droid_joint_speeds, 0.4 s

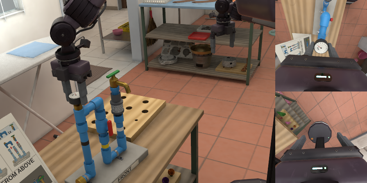R joints -4 3 -29 113 0 -108 29, 371 -57 1014, 0 0 -100, 0 -100 0, 110. L joints -21 120 -86 69 26 48 -130, 103 785 1137, 0 0 -100, -88 -47 0, 46. Torso joints 931. Base. Camera -761 1041 1588, 79 -42 -45, -51 -86 -8

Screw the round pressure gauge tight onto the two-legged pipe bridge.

[0.00, 0.00, 0.00, 0.00, 0.00, 0.00, 0.00, 0.00, -0.21, -0.02, -0.02, -0.05, 0.32, -0.06, -0.63, 0.46, 0.000, 0.000, 0.000, 0.000]
